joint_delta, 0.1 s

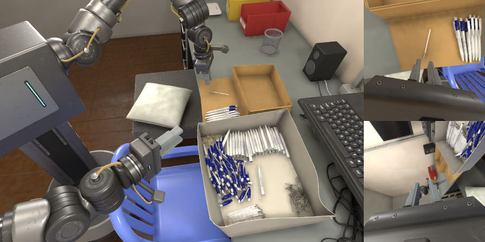R joints 99 -5 -116 81 22 7 -167, 504 289 241, -5 99 -9, 0 -9 -100, 24. L joints 19 121 -51 118 -43 5 -44, 277 652 69, 18 11 -98, 51 -86 0, 18. Torso joints 572. Camera 760 101 687, -49 40 -78, 67 74 -4

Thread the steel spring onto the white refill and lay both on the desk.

R500499500499499500500500 L529557495535496535509500
